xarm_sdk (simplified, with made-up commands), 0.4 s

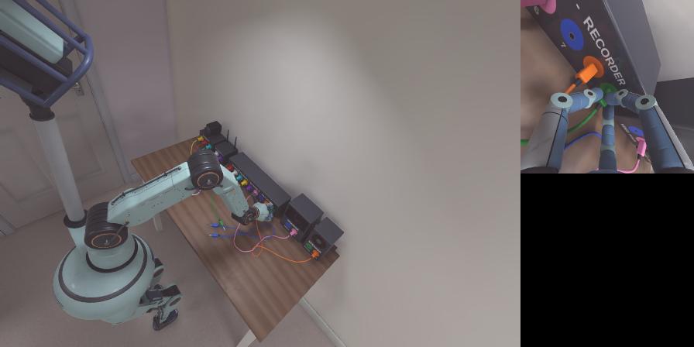R 629 -192 860, 83 -2 -56, 26 -87 42, 8, tips 0 -15 146, 5 2 141, -13 9 146. Base. Camera -31 -554 1889, 56 41 -72, 72 -67 18
arm.set_servo_cartesian([629.4, -192.2, 860.1, 143.3, -45.8, 44.8])
arm.set_gripper_position(51)
arm.move_thumb(0.0, -15.4, 145.7)
arm.move_index(4.5, 2.4, 141.2)
arm.move_middle(-13.1, 9.4, 146.0)
base.move(0.0, 0.0, 0.0)

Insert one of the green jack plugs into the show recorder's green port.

arm.set_servo_cartesian([605.7, -189.2, 899.1, 144.3, -45.3, 36.4])
arm.set_gripper_position(123)
arm.move_thumb(0.0, -20.0, 145.5)
arm.move_index(14.3, 8.7, 144.2)
arm.move_middle(-18.0, 11.0, 145.8)
base.move(-0.1, 0.0, 0.0)
